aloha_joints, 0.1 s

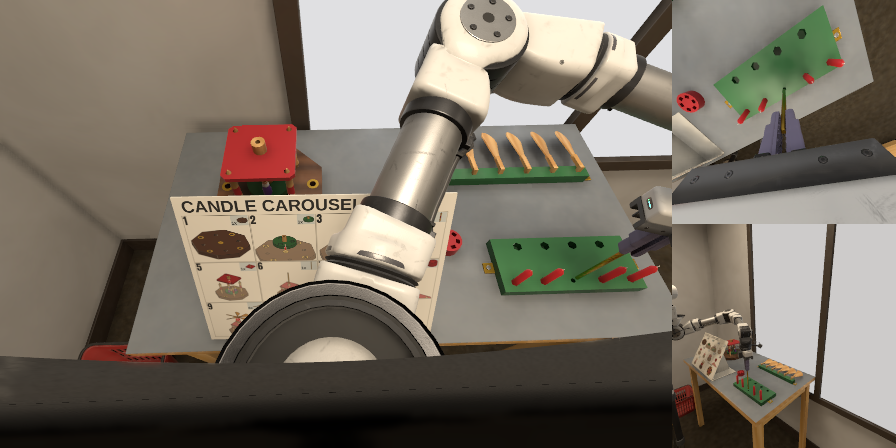R joints 20 105 98 95 76 81 -95, 450 -494 178, 1 -1 -100, -31 -95 0, 7. Torso joints 658. Base. Head -2 60. Camera 236 -2 652, 50 -2 -87, -3 -100 0
[0.344, 1.837, 1.708, 1.665, 1.325, 1.410, -1.657, 0.06, 0.658, 0.000, 0.000, 0.000, -0.033, 1.047]

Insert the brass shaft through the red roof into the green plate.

[0.275, 1.872, 1.668, 1.705, 1.292, 1.436, -1.633, 0.00, 0.658, 0.000, 0.000, 0.000, -0.033, 1.047]
